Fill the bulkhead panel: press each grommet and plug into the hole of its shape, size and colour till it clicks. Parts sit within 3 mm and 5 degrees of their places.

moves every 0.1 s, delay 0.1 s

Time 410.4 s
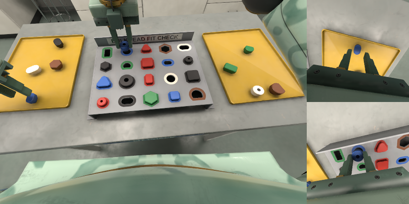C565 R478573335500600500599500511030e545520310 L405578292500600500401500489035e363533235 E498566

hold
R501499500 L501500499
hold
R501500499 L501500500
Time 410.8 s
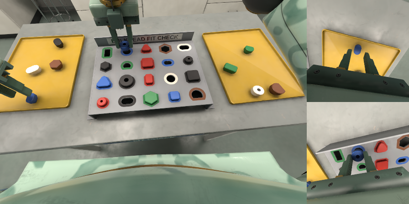C565 R478573335500600500599500511032e546520310 L405578292500600500401500489035e362533234 E498566

R501500499
hold
hold
R501501499 L500504500
R501504500 L500509500
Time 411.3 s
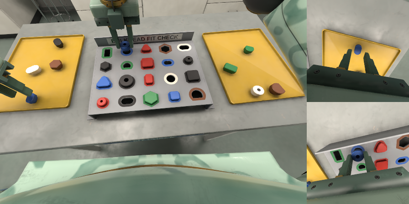C565 R478574335500600500599500511032e546521310 L405578292500600500401500489035e363533235 E498566

R501506500 L500512499
R501507499 L500513499
R500509499 L500511499
R500511500 L501508499
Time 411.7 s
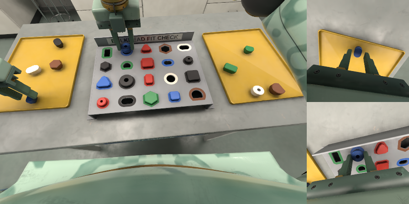C565 R478576335500600500599500511032e546522310 L405583293500600500401500489035e363533234 E498566

R501513500 L500504500
R501511499 L500501500500500500465
R501508499
R501504499 L500501501
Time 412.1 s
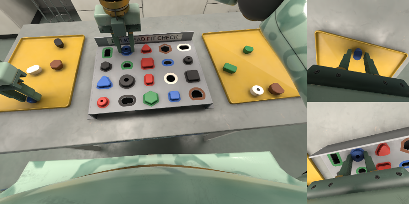C565 R478579335499600501599500511032e546524311 L405585293500600500401500489035e362534235 E498566

R501500499
R501497499
R501496499
hold
